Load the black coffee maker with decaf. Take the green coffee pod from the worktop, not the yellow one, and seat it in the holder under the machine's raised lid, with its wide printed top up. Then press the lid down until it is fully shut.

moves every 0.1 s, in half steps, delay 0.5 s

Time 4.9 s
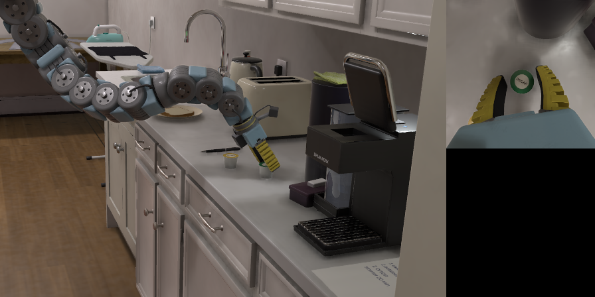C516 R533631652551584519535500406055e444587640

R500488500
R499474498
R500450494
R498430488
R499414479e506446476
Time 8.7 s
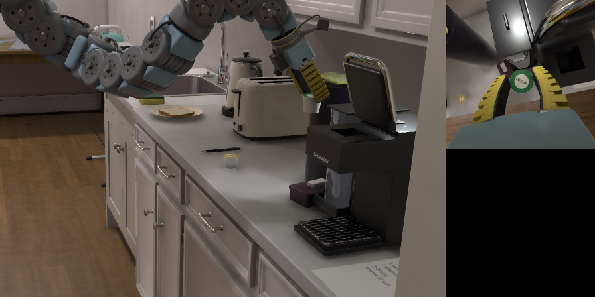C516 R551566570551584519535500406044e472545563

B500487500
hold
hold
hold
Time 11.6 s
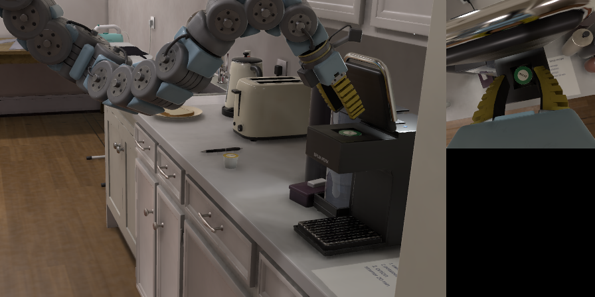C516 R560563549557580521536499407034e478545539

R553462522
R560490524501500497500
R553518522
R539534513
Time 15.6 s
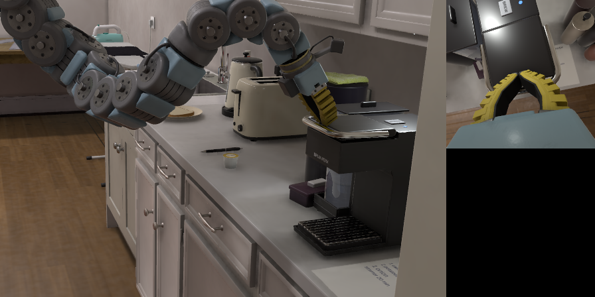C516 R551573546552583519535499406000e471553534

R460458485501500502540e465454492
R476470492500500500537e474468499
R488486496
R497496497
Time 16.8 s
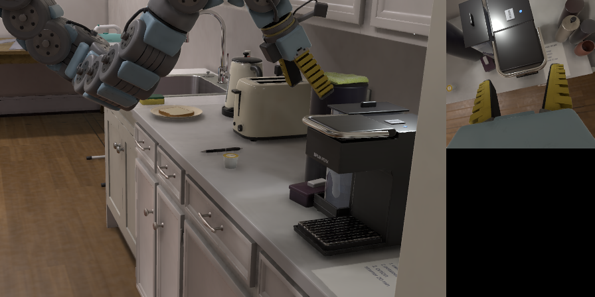C516 R541557542551584519536500407092e464538530

hold
hold
hold
hold
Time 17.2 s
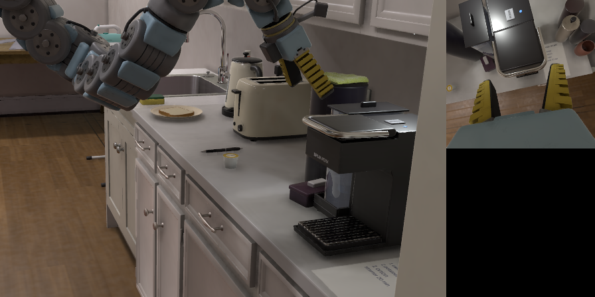C516 R541557542551584519536500407092e464538530

hold
hold
hold
hold
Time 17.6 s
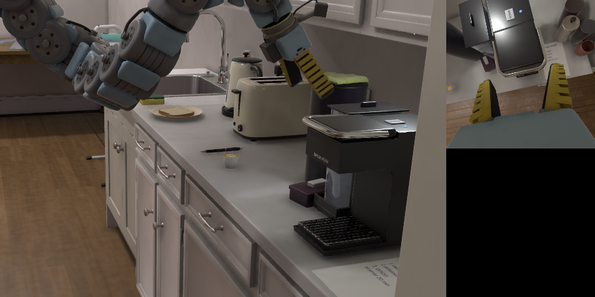C516 R541557542551584519536500407092e464538530

done
